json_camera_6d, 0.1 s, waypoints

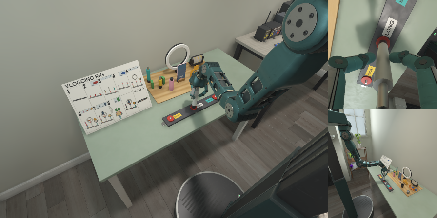R 186 -83 1020, 0 65 76, 40 70 -59, 29, tips 0 -23 151, 19 11 151, -20 11 151. Base. Camera 846, 0 -65 -76
{"arm": {"position": [0.186, -0.083, 1.020], "rotation": [0.915, -0.306, 0.262, 0.402, 0.698, -0.592], "gripper": 0.029, "thumb": [0.000, -0.023, 0.151], "index": [0.019, 0.011, 0.151], "middle": [-0.020, 0.011, 0.151]}, "base": [0.000, 0.000, 0.000]}

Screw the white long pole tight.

{"arm": {"position": [0.187, -0.082, 1.019], "rotation": [0.915, -0.306, 0.263, 0.404, 0.697, -0.593], "gripper": 0.037, "thumb": [0.000, -0.026, 0.151], "index": [0.023, 0.013, 0.151], "middle": [-0.025, 0.014, 0.152]}, "base": [0.000, 0.000, 0.000]}
